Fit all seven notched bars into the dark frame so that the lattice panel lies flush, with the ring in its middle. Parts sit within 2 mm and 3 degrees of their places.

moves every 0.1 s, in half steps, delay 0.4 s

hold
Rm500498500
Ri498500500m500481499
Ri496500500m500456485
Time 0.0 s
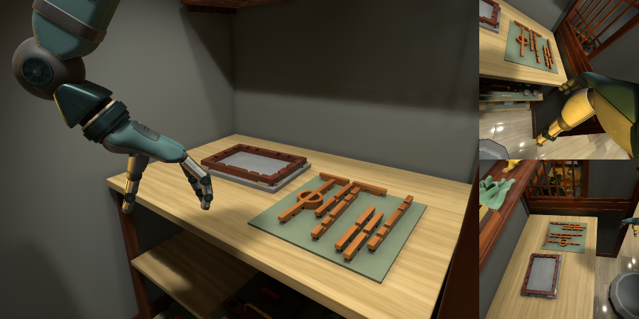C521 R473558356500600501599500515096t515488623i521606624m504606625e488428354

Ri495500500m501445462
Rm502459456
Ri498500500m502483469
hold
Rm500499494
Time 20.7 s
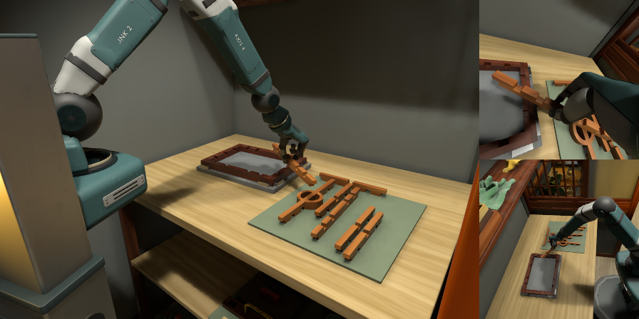C521 R537588475487597522597509521002t515534624i517558625m507545563e470467425

R419494578499466490500
R420496576499466490500
R427498570498466488500
R436502559498466486500
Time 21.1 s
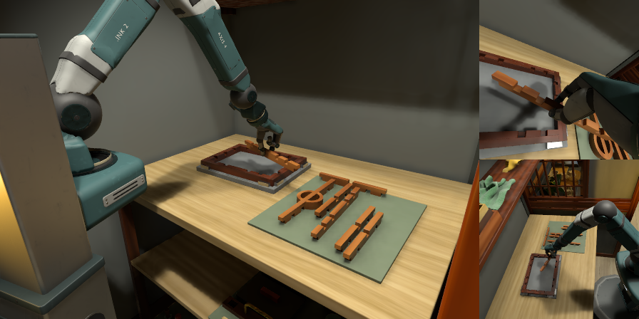C521 R519586493489598516588503547002t515534624i517558625m507545563e460464433

R456504540498472486500
R474508525497480490500t503512496i501487495
R487520512t503511497i501488496
R495530504t502506499i500494498m500500499
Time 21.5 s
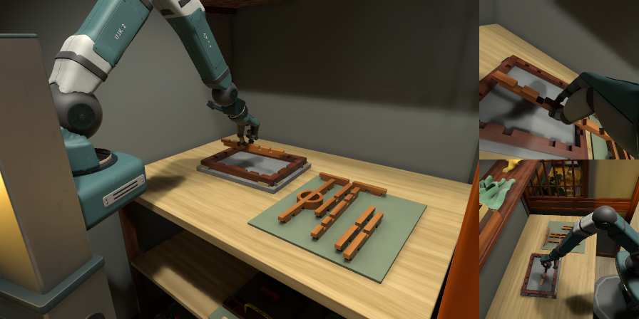C521 R505586506493599513576497565002t515534624i517558625m507545563e455464437

R498528501
R500522500502500499500t501506498
R504524499
R508526500499500498500
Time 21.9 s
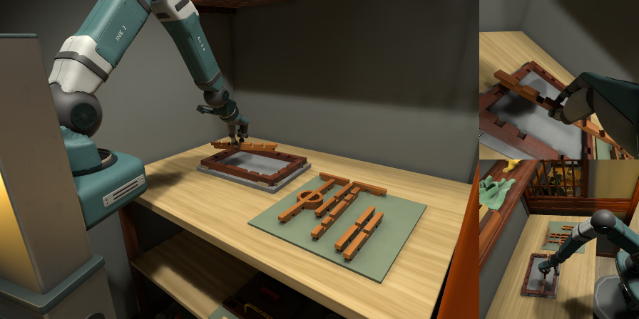C521 R499588512499600510565493576002t516534624i517558625m507545563e454466441

R510526499
R508522500
R506516498
R504508499
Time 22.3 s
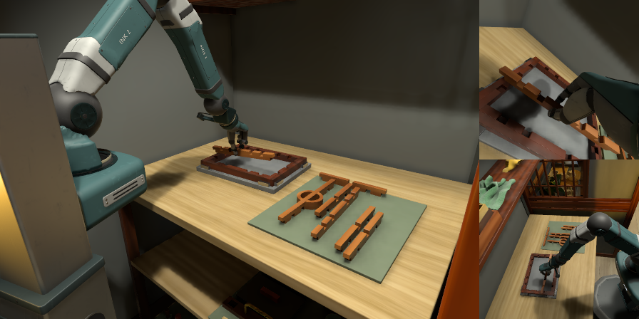C521 R499594512499599510565492576003t517533624i516558625m507545562e456469444

hold
hold
R500502500
hold
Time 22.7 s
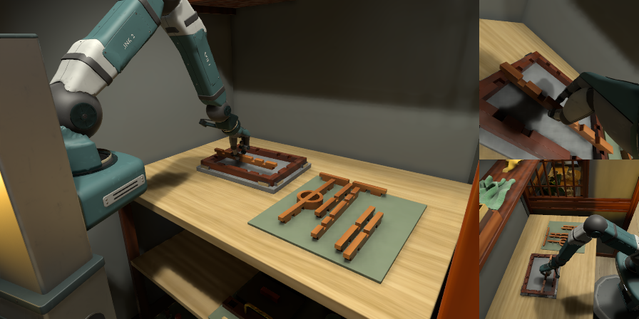C521 R501599512500600510565493576003t517533624i516558625m507545562e458473446

R500500500
hold
R502500499499498498500
R504500499498490492500
R508502500496486487500t499506498m500500501
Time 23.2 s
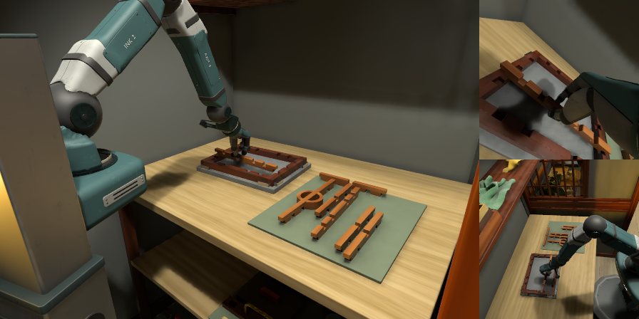C521 R501599512500600510565492576003t517533624i516558625m507545562e458473446

R508504498497488489500
R507504496
hold
R503500497
R503500497500500500500
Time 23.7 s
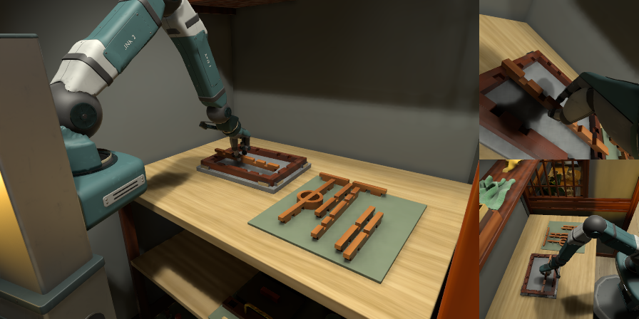C521 R502599512505600508560490580003t517533624i516558625m507545562e459474446

hold
R502502499
R500504500
R495508497
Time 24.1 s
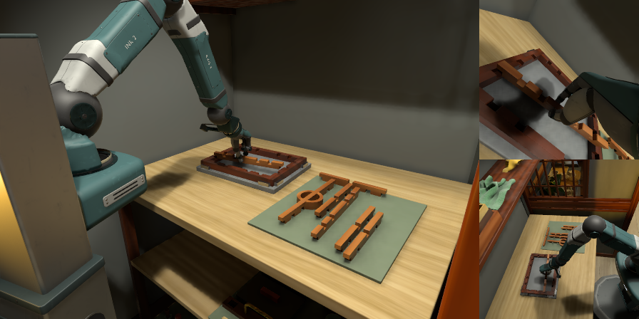C521 R503600511507599508558490581003t515533624i516558625m507545563e459474446

R492510494
R491510490
R493510490t501507499i501491497
R496506493t501506499i500493497
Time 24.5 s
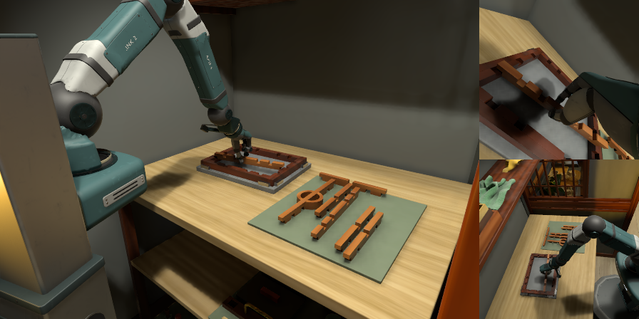C521 R503600511507599507558490581003t515533624i516558625m507545563e460474447

R496502495
R496502495i501493498
R496502495
R496504495
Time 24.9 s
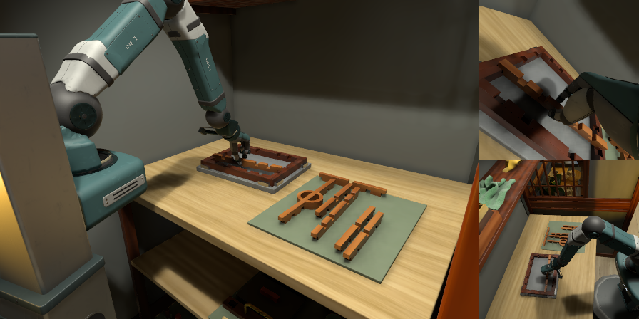C521 R501602510507599508558490581003t515533624i516558625m507545563e460475447

R496504495
R497504497
R497504497t500507498i502490496
R499504498t500508498i502488496
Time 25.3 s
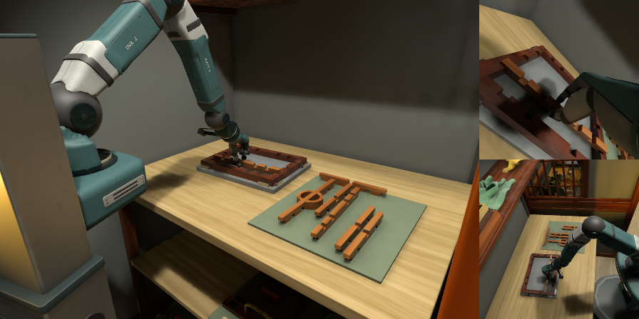C521 R501603509507599508558490581003t516533624i516558625m507545563e460475447

R500506500t500509497i502486494
Rt501511497i503484494
R500502500t501512496i503483493
Rt501513496i503483493
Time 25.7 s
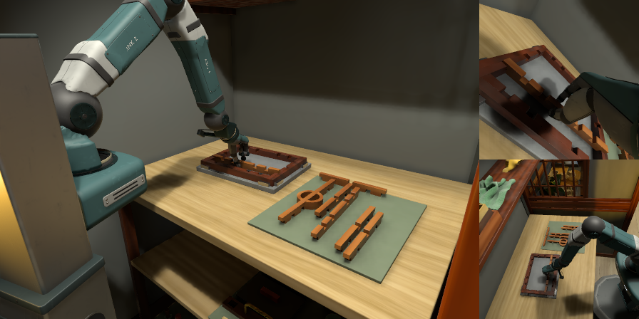C521 R500603508507599508558490581002t516535624i516559625m507545563e460475447

hold
Rt500508498i502489496
Rt500503499i501496499
Rt500499500i500501500
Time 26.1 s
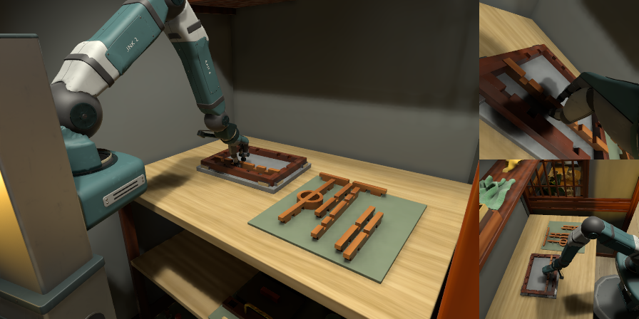C521 R500604508507599508558490581002t516535624i516558625m507545563e460476447

Rt500497500i500503500
Rt500496500i500503500
hold
Rm500500502
Rt500499500i499501500m500501504
